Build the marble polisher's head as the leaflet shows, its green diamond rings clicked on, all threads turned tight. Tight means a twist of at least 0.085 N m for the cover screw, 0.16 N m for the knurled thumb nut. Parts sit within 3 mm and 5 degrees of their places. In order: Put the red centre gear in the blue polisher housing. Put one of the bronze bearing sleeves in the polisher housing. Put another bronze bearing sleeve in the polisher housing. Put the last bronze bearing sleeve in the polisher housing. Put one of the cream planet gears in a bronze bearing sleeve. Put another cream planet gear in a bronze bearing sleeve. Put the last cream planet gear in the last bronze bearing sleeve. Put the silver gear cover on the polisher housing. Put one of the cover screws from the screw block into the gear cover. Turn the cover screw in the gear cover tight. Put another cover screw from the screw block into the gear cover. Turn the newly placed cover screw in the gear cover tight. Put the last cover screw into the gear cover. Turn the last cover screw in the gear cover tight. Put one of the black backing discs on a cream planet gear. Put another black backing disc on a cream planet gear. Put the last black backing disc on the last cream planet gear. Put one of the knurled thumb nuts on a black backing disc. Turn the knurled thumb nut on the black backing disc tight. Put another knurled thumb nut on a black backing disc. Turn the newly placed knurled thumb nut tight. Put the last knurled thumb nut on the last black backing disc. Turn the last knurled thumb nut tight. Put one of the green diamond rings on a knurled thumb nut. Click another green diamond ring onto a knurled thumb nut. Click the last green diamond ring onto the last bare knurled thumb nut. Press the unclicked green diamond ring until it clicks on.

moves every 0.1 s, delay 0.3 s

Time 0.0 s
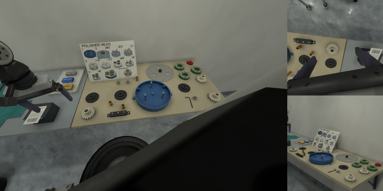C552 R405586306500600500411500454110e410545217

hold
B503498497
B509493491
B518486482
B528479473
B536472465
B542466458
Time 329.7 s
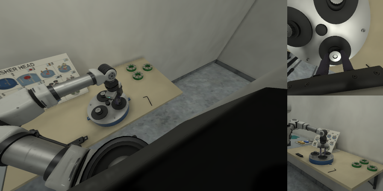C552 R458627339500600501524499597030e404555266

R500500499500557500500
R500500499500557500500
R500500499500557501500
R499500499500557500500e498512500
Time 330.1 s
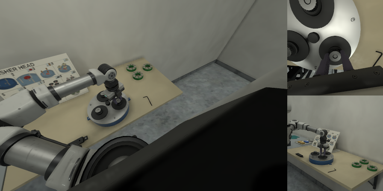C552 R458627339501600500570500571030e404557266

R499500499500557500500
R499500499500557500500
R499500499500557500500
R499500499500557501500
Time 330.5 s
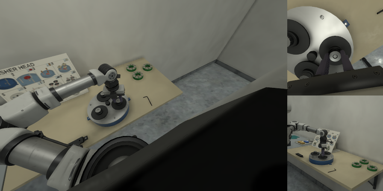C552 R458628339500600500600500497030e403561266

R499500499500557501500
R499500500500557501500
R499500500500557501500e499508500
R499500500500557500500
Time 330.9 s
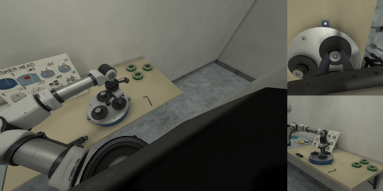C552 R458628338500600500565500424030e403564266

R499500500500556500500
R499500500500556501500
R500500500500557501500
R501500499500559500500
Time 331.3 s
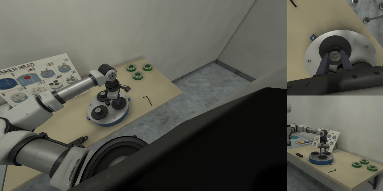C552 R458628339500600500487500401030e402567266

R500500499500559500500e499509499
R500500499500559500500
R500500499500559500500
R499500500500558500500
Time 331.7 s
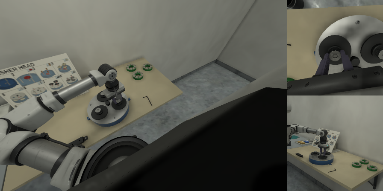C552 R458628339500600500419500441031e402568266

R499500500500555501500
R499500500501535501500
R500500500501513500500
R500500500500505500500
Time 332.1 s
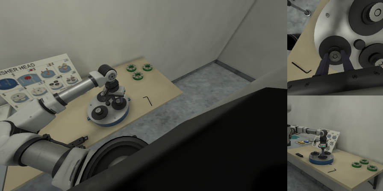C552 R458628339501600500402500520032e402571266

hold
hold
R500500500500502500510
hold
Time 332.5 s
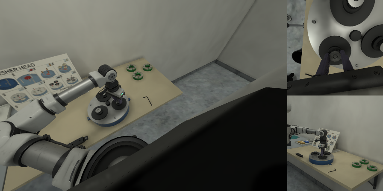C552 R458628338500600501412500547030e402571266

hold
hold
hold
hold
R501484504
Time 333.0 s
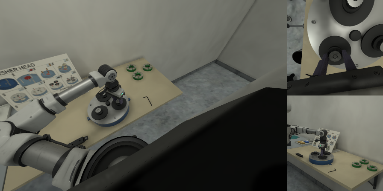C552 R458628338500600500413500548040e402571266

R503469510500498500540
R508472525500495500540
R513485540500492500540
R516498550500490500540
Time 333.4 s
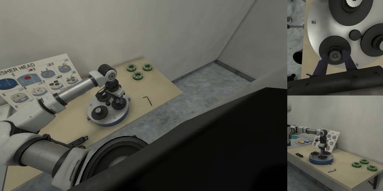C552 R458626339500600500413500549040e402570267

R517507551500490500540
R518513551500490500540
R518516550500490500537
R517517550501490501500
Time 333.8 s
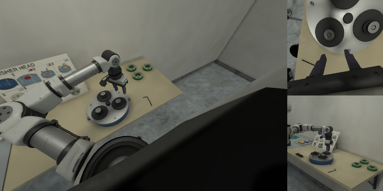C552 R463618354500600500408500540059e407565281

R517516550501490501500
R517516551501490500500
R517516551501490500500
R516517550501490500500
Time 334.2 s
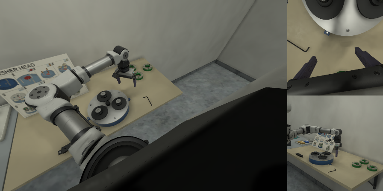C552 R471624375500600500403500526110e418567301

R516516548501490501500
R513514541501491501500
R510511531500494500500
R505507517500497500500
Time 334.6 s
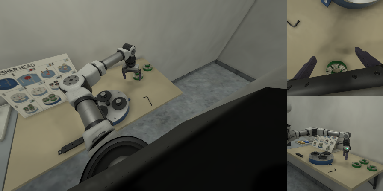C552 R478630396500600500401500512110e434571317

R501503506
R499500501
R499500500501500500500
hold
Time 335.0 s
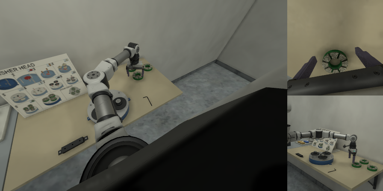C552 R483635410500600499400500502110e448574326

R500500500
B501499500
B507494500
B517486500
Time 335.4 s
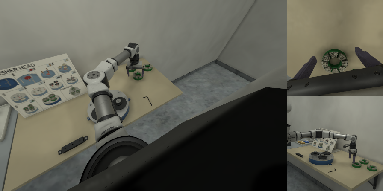C552 R483635410500600500400500502110e447574326

B525479499
B526478499
B518484499
hold
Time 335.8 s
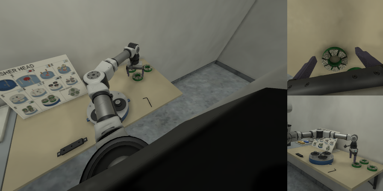C552 R483634410500600501400500502110e447574327

hold
hold
hold
hold
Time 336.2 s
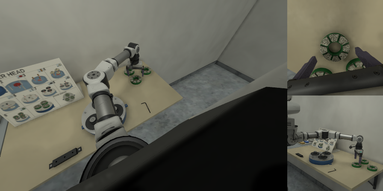C552 R483635410500600500400500502110e447574325

hold
hold
hold
R500514500
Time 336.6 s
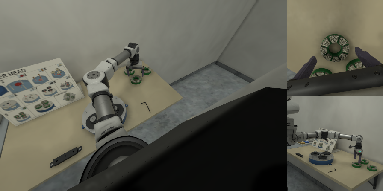C552 R483635410500600500400500502110e447574326

R501526500
R501529500
R501524500
R500517500
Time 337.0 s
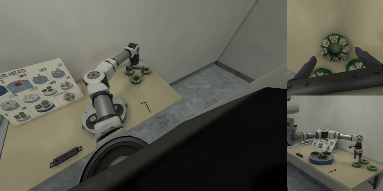C552 R483636410500600500400500502110e447575326

R500511500
R500505500
R500502500
hold
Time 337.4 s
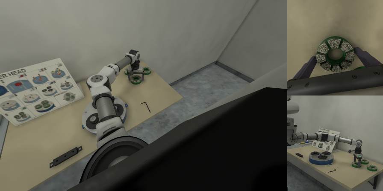C552 R483647410500600500400500502110e448580326

R500500500500500500460
R500500500500500500460
R500500500500500500460
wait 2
R500500500500500500460
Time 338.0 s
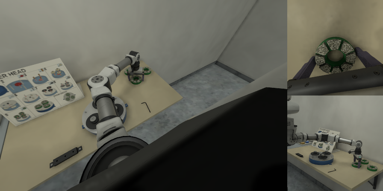C552 R483648410500600500400500502110e448580326

R500500500500500500490
R500500500500500500490
R500500500500500500490
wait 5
R499483497
R497466492
R493459479
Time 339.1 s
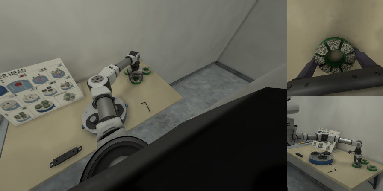C552 R483648410500600500400500502098e448580326

R489465465
R485474455500501500500
R483481451
R483487448499501499500
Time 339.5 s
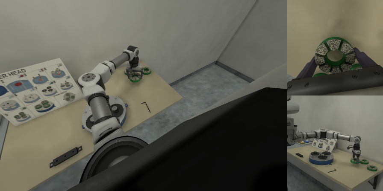C552 R481636404500600501400500502098e443575323

R483490447
R483491447499501500500
R483491447499501500500
R483491447499501500500
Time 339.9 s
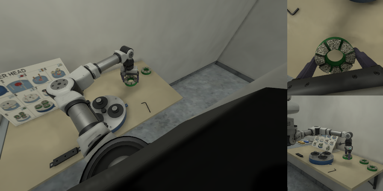C552 R474628383500600501400500503098e425569309

R483491447
R483491448499501499500e478500453
R483491448
R483492447500501500500
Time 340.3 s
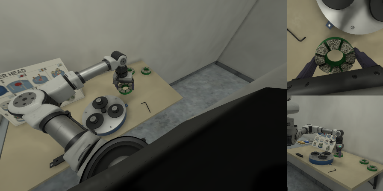C552 R466625361500600501400499505098e412566291

R483494448500501500500
R485498455
R488502464499501500500
R493505478
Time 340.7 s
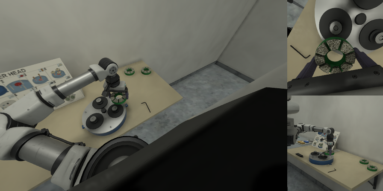C552 R459621339500600501400500506098e403565269

R497506489
R499504496
hold
hold
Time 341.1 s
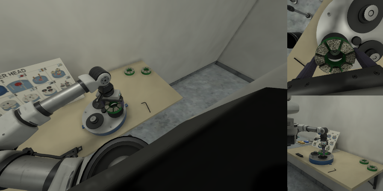C552 R455622326500600501400500507098e400566253

R500500500
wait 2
R500501500
R500504500
R500507499
R500509499
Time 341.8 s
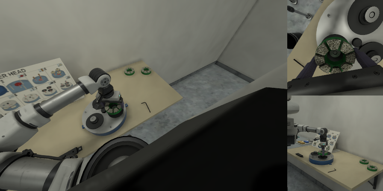C552 R454623325500600500400500507098e400566252

R499511500
R500513500
R500513500
R500510500
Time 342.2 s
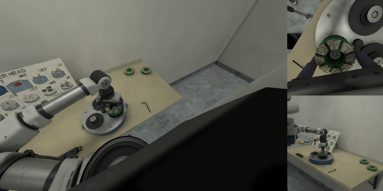C552 R454626325500600500400500507098e400568252

R500505500
hold
hold
R500505500
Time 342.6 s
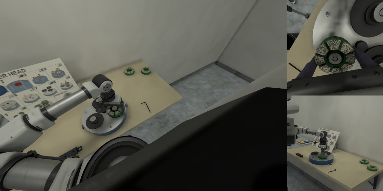C552 R454632325500600500400500507098e400570252

R500509500
R500513500
R500516500
R500517500
hold
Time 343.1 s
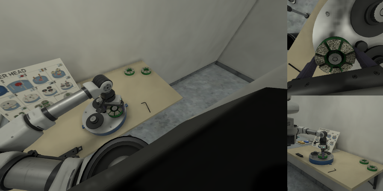C552 R454632325500600500400499507098e400570252

hold
R500514500
R500509500
R500504500
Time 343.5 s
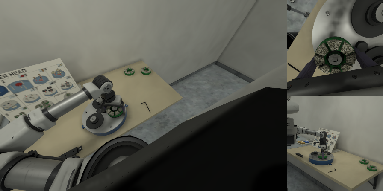C552 R454632326499600501400499506098e400571252

R500500500
R500497500
R500496500
hold
hold
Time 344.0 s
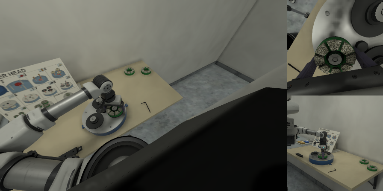C552 R454632325500600501400500507097e400570252

hold
R500497500
R500496500
R500499500
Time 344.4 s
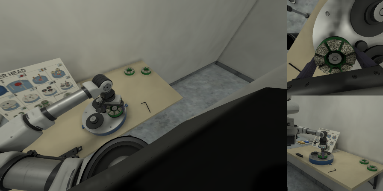C552 R454631325500600500400500507097e400570252

R500503500
R500504500
R500503500
hold
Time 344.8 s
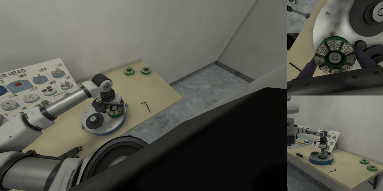C552 R454631325500600500400500507097e400569252

hold
hold
R500505500
R500509500
R500512499
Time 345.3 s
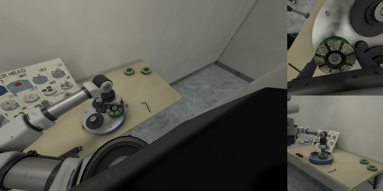C552 R454632325500600500400500507097e400570252

R500515499
R501516499
hold
hold
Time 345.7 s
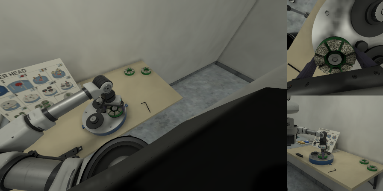C552 R454632326499600501400499507097e400571252

R500515499
R500510499
R500505499
R500503499
R500501500
hold
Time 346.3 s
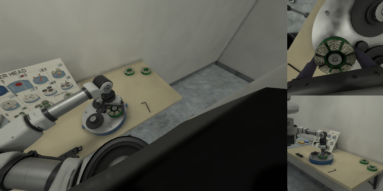C552 R454632325499600501400499507097e400570252

hold
R500501499500500500512
hold
hold
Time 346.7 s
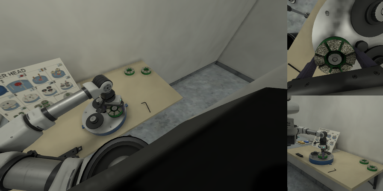C552 R454632325500600501400500507097e400570252

hold
hold
hold
hold
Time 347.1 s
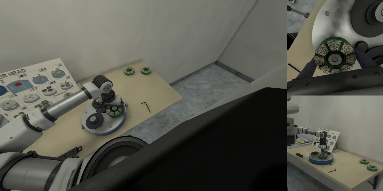C552 R454632325500600501400500507097e400570251

hold
R498484502
R500470507
R507470523
R519483539
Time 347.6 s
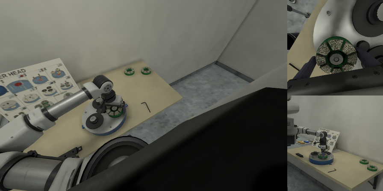C552 R455632325500600501400500507109e400570252

R525496548
R525504549
R525507549500500500500
R525508549
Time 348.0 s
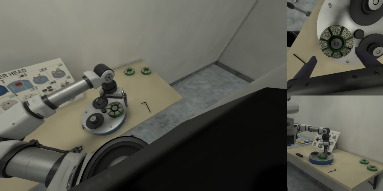C552 R459622334500600501400500507109e402564263

R525509549
R525509549
R525509549
R525510549
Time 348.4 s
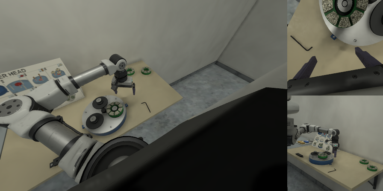C552 R470624355500600500400500507109e410565286

R524510549
R524509549
R525509550
R525510549
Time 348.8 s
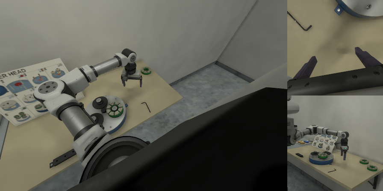C552 R481628375500600500400500507109e422567306

R524510549
R523509548
R520508541501499501500
R515506531
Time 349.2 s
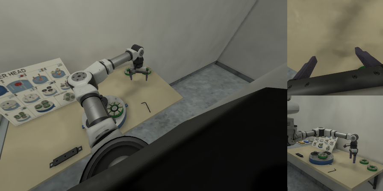C552 R492631396500600500400500507109e440570321

R507504517
R501502506
hold
hold
